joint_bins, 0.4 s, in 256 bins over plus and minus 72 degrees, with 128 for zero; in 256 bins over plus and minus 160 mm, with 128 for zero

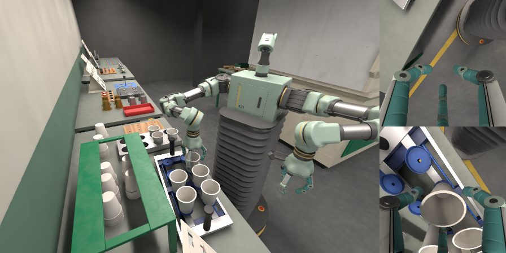R joints 74 27 -76 106 -145 125 127, 463 -96 130, -1 0 -100, 7 100 0, 87, tips 0 -52 147, 45 26 146, -45 26 146. L joints 115 64 -118 125 -113 95 -108, 391 321 192, 0 0 -100, -72 -69 0, 48, tips 0 32 146, 27 -16 147, -28 -16 147. Torso joints 388. Base. Camera 992 335 708, -66 -57 -49, -66 75 2

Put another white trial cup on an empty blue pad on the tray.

140 133 131 132 137 137 124 158 128 128 128 128 128 128 128 128 128 128 128 128 128 128 128 128 85 128 128 128 128 128 128 128 128 128 128 128 128 128
